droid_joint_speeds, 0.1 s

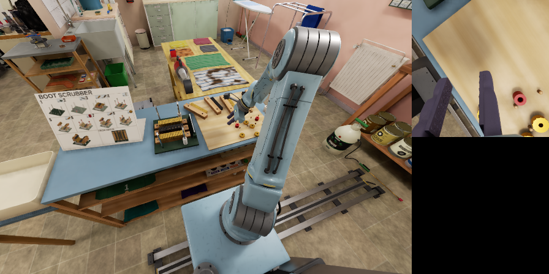R joints 37 29 8 114 25 57 38, 494 -136 134, 22 50 -84, 92 -40 0, 34. Torso joints 483. Base. Head -19 52. Camera 11 160 664, 59 -20 -78, -32 -95 0

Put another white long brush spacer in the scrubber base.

[0.29, 0.26, -0.14, -0.40, -0.27, 0.35, -0.24, 0.53, 0.000, 0.000, 0.000, 0.00, 0.00, 0.00]
